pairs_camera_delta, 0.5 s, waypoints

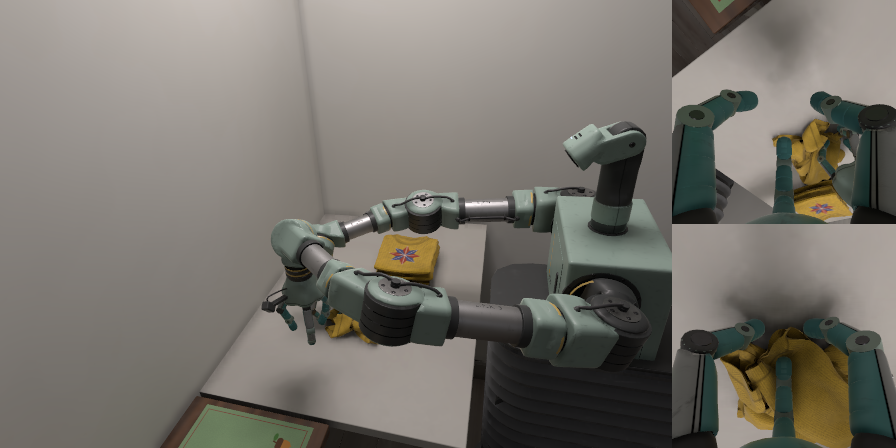R -19 251 1315, 10 87 48, 74 -39 55, 44, tips 0 -30 146, 26 15 147, -26 15 146. L -62 236 1062, 10 87 48, -95 -7 32, 58, tips 0 37 146, 32 -18 147, -32 -18 147. Base. Camera 871, -10 -87 -48

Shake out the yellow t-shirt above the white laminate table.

R: position x=+1 y=+3 z=+2 grip=+1 thumb thumb_x=+0 thumb_y=-1 thumb_z=+1 index index_x=+0 index_y=+0 index_z=+0 middle middle_x=-2 middle_y=+1 middle_z=+2 | L: position x=+0 y=+0 z=+0 grip=+1 thumb thumb_x=+0 thumb_y=+0 thumb_z=+0 index index_x=+0 index_y=+0 index_z=+0 middle middle_x=+0 middle_y=+0 middle_z=+0 | base forward=+1 left=+1 turn_left=+0.0
